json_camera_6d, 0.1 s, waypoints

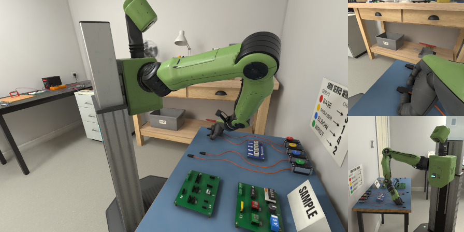R 184 103 811, -48 75 46, 26 -38 89, 10, tips 18 29 106, 18 64 107, 6 43 74, -10 40 65. Base. Camera 405, -5 -93 -38
{"arm": {"position": [0.184, 0.103, 0.811], "rotation": [-0.837, -0.546, 0.010, 0.259, -0.380, 0.888], "gripper": 0.010, "thumb": [0.018, 0.029, 0.106], "index": [0.018, 0.064, 0.107], "middle": [0.006, 0.043, 0.074], "ring": [-0.010, 0.040, 0.065]}, "base": [0.000, 0.000, 0.000]}

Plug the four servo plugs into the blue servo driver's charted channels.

{"arm": {"position": [0.182, 0.106, 0.811], "rotation": [-0.837, -0.547, 0.012, 0.260, -0.379, 0.888], "gripper": 0.003, "thumb": [0.017, 0.034, 0.107], "index": [0.018, 0.059, 0.108], "middle": [0.007, 0.043, 0.074], "ring": [-0.010, 0.040, 0.067]}, "base": [0.001, 0.000, -0.001]}
